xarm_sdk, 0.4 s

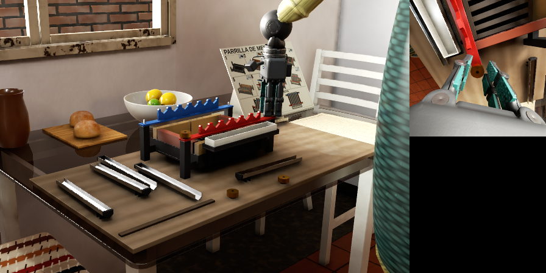R 689 -428 166, 1 1 -100, 75 -66 0, 34. Base. Camera -75 756 515, 62 -73 -30, -76 -65 2
arm.set_servo_cartesian([689.0, -428.2, 165.6, 179.9, -0.6, 48.8])
arm.set_gripper_position(255)
base.move(0.0, 0.0, 0.0)

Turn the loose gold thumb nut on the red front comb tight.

arm.set_servo_cartesian([688.8, -428.4, 165.6, 179.7, -0.2, 100.2])
